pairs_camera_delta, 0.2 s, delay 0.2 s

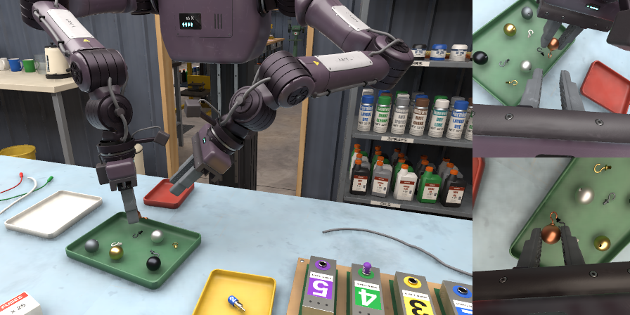R -209 114 689, 12 95 28, 30 23 -93, 24. L -115 52 664, -69 66 29, -17 -54 82, 22. Base. Camera 407, 0 -93 -37

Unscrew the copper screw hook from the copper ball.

R: position x=-22 y=-16 z=-10 rotation rx=+1.9 ry=+9.7 rz=-25.0 grip=-24 | L: position x=-18 y=+1 z=-1 rotation rx=-26.2 ry=+22.1 rz=+13.3 | base forward=+0 left=+0 turn_left=+0.0
